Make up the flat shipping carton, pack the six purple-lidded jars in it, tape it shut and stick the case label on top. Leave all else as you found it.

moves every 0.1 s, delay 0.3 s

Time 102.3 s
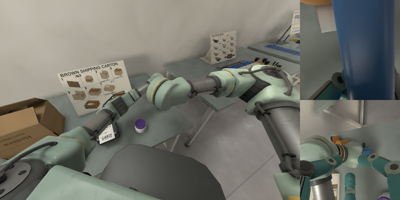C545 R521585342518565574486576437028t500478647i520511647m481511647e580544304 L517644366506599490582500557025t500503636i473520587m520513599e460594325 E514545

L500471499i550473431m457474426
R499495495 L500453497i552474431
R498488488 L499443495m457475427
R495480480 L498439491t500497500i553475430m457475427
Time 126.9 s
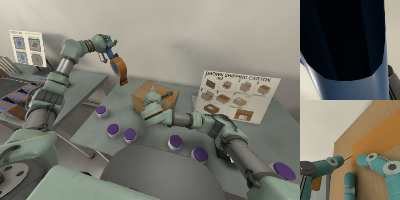C545 R506599357502537593499593463025t500480647i519510647m481510647e573593298 L450545421571504571452576543028t500500636i464522570m520513588e398573317 E514545

Ri497512500m506511500 Lt500500501
L502498499499500500500m464468441
Rm506511499 Lt500500499i553471442
Ri496513500 Lt500500499
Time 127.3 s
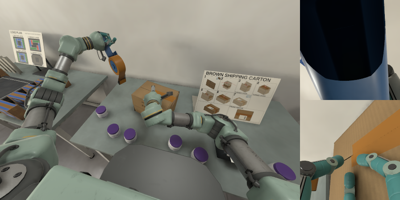C545 R506599357502537593499593463025t500480647i519510647m482510647e573593298 L449544421571505571452576543028t500500637i464522570m520513588e398573317 E514545

hold
R501498499i496513500 Lt500499499
R501479499
R501470499i495512500 Lt500498498
R500472498m503507500 Lt500501501
Ri501495500m498495500
Ri502492500m497492501
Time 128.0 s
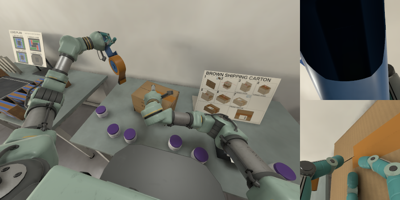C545 R506597357502538593499593462027t500480647i516518647m486517646e572593298 L449544421571504571452576544028t500499635i464522570m520513588e398573317 E514545

R501496498i502491499m496492500
Ri502494499m497495500
Ri501496500
hold
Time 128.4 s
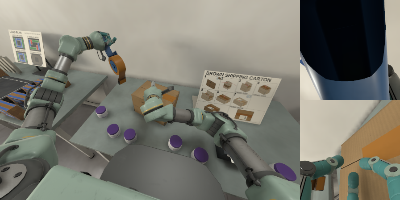C545 R505591356502537593499593463025t500480647i516514647m484513647e571591299 L449544421571504571452576544028t500500636i464522570m520513588e398573317 E514545

Li552471441 B500501500
B500503499
B500505499
B500507499
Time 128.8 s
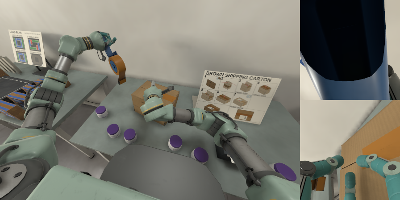C545 R506591357502537593499593463024t500480647i517510647m483510647e571591299 L449544421571504571452576544028t500500636i464522570m520513588e398573316 E514545

B500508499
Lt500500501 B500509498
Li552472441 B500510498
B501511498
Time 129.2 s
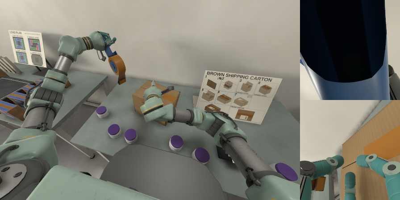C545 R505591357502537593499593463024t500480647i517510647m483510647e571591299 L449544421571504571452576544028t500500636i464522570m520513588e398573316 E514545

B501511498
B500511497
B500511497
B500511498
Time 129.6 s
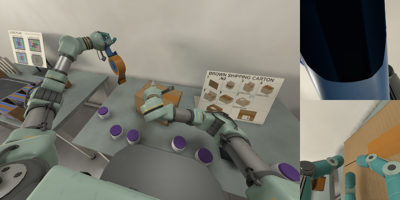C545 R506591357502537593499593463024t500480647i517510647m483510647e571591299 L449544421571504571452576544028t500500637i464522570m520513588e398573316 E514545

Lt500500499 B500510498
B500509498
Lt500499499 B500508498
Lm464468440 B500506499
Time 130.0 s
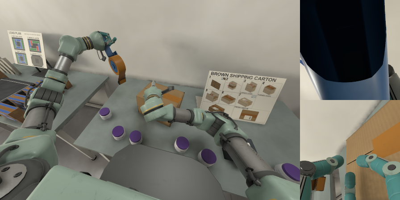C545 R506591357502537593499593463024t500480647i517510647m483510647e572591299 L449544421571504571452576544028t500500637i464522570m520513588e398573316 E514545

Li551472441 B500505499
Lt500501501
L502498498500500500500 B500495501
L501498498t500501500 B500488502
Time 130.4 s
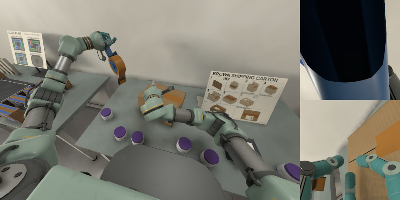C545 R506591357502537593499593463024t500480647i517510647m483510647e572591299 L449544421571504571452576544028t500499636i464522570m520513588e398573316 E514545

B500488503
hold
hold
hold
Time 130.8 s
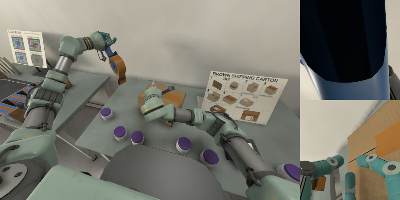C545 R506591356502537593499593463024t500480647i517510647m482510647e572591298 L450545421571504571452576544028t500500636i464522570m520513588e398573316 E514545

hold
Lt500500501
Li551473441
hold
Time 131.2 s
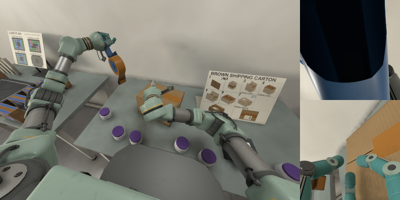C545 R505592357502537593499593463024t500480647i517510647m482510647e571591299 L449545421571504571452576544028t500500636i464522570m520513588e398573316 E514545

hold
hold
L500498498500500500500
R501498498 L501498498
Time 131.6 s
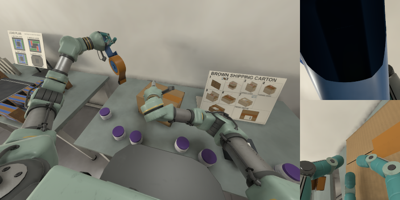C545 R506591357502537593499593463024t500480647i517510647m482510647e571591299 L449544421571504571452575545028t500500637i464522570m520513588e398573316 E514545

R502498498
Lt500499499
Lt500500499
Lt500499499
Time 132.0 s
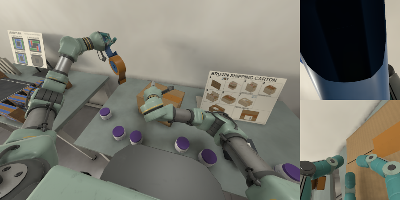C545 R506591356502537593499593463024t500480647i517510647m482510647e571591299 L449544421571503571452575545028t500500637i464522570m520513588e398573316 E514545

hold
Lt500501501
Lt500501501
Li550473442 B500501500
Lm464469440 B500503500
B500506499
B500508499
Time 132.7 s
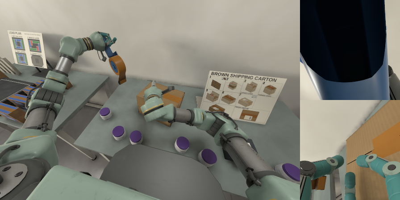C545 R506591357502537593499593463024t500480647i517510647m482510647e571591299 L449544421571503571452575545028t500500636i464522570m520513588e398574316 E514545

B500510499
B501510499
B501511498
B500510498
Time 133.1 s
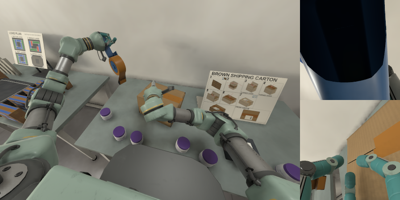C545 R506591357502537593499593463024t500480647i517510647m482510647e571591299 L449544421571503571452575545028t500500637i464522570m520513588e398574316 E514545

B500509499
B500508499
Lt500500499 B500507499
hold
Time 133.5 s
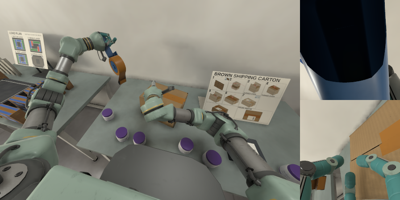C545 R506591356502537593499593463024t500480647i517510647m482510647e571591299 L449544421571503571452575545028t500500637i464522570m520513588e398574316 E514545

L501498498500500500500t500499499 B500496501
Lt500498498 B500489502
Lt500498498 B500488502
Lt500501501
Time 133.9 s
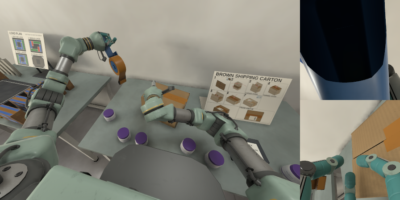C545 R506591356502537593499593463024t500480647i517510647m482510647e572591299 L450544421571503571452575545028t500500636i464522570m520513588e398574316 E514545

hold
Lm464469439
Li550474442
hold
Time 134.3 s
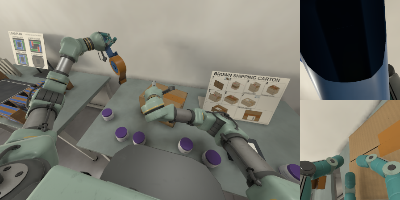C545 R506591357502537593499593463024t500480647i517510647m482510647e570591299 L450544421571502571451574547029t500499634i464522570m520513588e397574317 E514545

hold
Lm464470439
hold
hold
